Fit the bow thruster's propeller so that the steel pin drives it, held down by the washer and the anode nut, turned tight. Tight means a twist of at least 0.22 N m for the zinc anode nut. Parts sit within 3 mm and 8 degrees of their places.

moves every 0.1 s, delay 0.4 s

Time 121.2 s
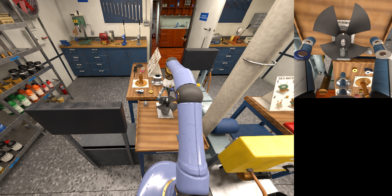C540 R537624401501600500412501547142t500418646i570541647m429541647e535561321

hold
hold
hold
R503500493500498500500t500505500i497498500m503498500
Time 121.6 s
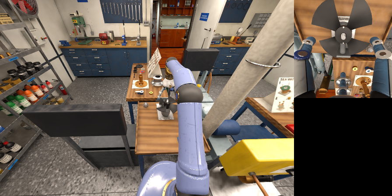C540 R537624401501600500412501547142t500418646i570541647m429541647e535561320

R506501485500496500500t500510500i492495500m508495500
R511500472500493500500t500512500i490494500m510494500
R515500462500489500500t500510500i491495499m509495499
R518500455500487500500t500507500i491495499m509495499
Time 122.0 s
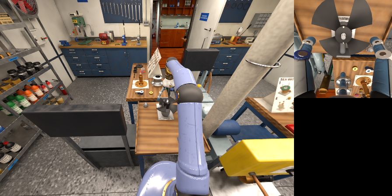C540 R538624400501600500411501546142t500419647i570540647m430540647e536560319

R520501453499487500500t500505500i490495500m509495500
R520502451499487500500t500505500i489494500m510494500
R520501451499486500500t500506500i489494500m511494500
R520501451499486500500t500507500i490494500m510494500
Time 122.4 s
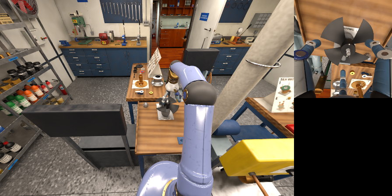C540 R543625386501600501405500532117t500433647i557533647m442533647e538548305

R520503453499486500500t500508500i490494499m510494500
R520508457499487500500t500508500i490494495m510494496
R520514461499487500500t500509500i490494492m510494493
R520522466498486500500t500509500i494496494m508495492
